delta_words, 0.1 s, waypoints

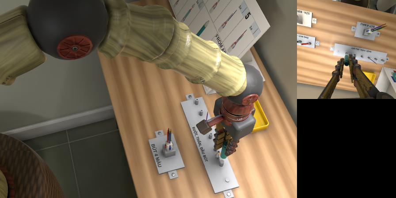R 165 1002 499, 0 100 1, -49 0 87, 16. Base. Camera 1127, -3 84 54, 100 3 0

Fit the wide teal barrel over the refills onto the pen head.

R right 1 up 43 ccw 24 close 16 B500500500
